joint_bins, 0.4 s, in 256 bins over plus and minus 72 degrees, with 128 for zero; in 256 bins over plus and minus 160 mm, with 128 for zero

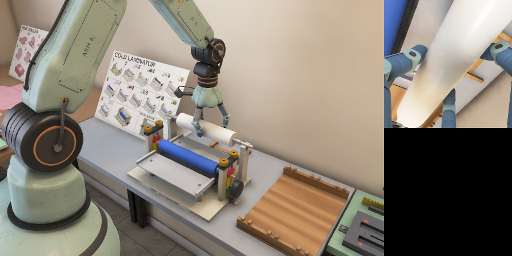R joints 6 23 107 1 42 -6, 456 -49 145, 0 -1 -100, 100 0 0, 64, tips 0 -34 148, 37 23 147, -37 23 147. Torso joints 279. Base. Camera -254 -571 644, 67 55 -49, 63 -77 0

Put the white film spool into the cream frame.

128 129 129 128 126 128 89 128 128 128 128 128 128 128 128 128 128 128 128 128
